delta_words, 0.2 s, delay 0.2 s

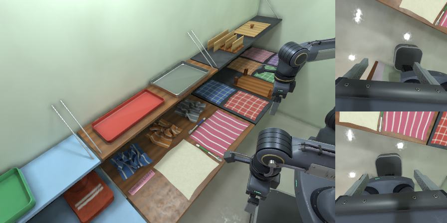R 399 561 599, 0 100 0, 45 0 89, 110. L 203 591 248, 0 100 0, 45 0 89, 110. Base. Camera 1013, -7 69 73, 100 10 0

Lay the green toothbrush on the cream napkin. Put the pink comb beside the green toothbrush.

R right 2 up 1 away 1 tipaway 0 L right 2 up 2 away 1 tipaway 0 B506508495
